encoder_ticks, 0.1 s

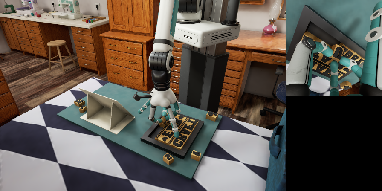R joints -39 50 100 6 29 -155, 468 353 63, -2 5 -100, -99 -15 1, 20, tips 0 -18 132, 106 -35 135, 11 15 132, -10 14 131, -102 -33 138. Torso joints 741. Base. Camera 847 866 567, -42 -74 -52, -86 51 -4
1600,2618,3183,2119,2382,288,20,0,-18,132,106,-35,135,11,15,132,-10,14,131,-102,-33,138,741,0,0,2048

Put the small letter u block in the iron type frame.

1604,2613,3192,2109,2379,314,19,0,-17,131,107,-35,135,11,13,131,-10,15,132,-101,-33,138,741,0,0,2048
